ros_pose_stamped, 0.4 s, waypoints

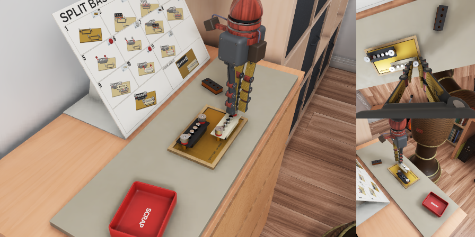R 583 132 847, -1 0 -100, -39 -92 0, 15. Camera 481 785 1335, 26 -73 -63, -94 -34 0
pose: {position: {x: 0.5827, y: 0.1320, z: 0.8474}, orientation: {x: -0.980, y: 0.198, z: 0.006, w: 0.001}}
gripper: {position: 0.0152}

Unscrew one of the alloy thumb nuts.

pose: {position: {x: 0.5834, y: 0.1310, z: 0.8477}, orientation: {x: -1.000, y: -0.010, z: 0.003, w: 0.002}}
gripper: {position: 0.0263}
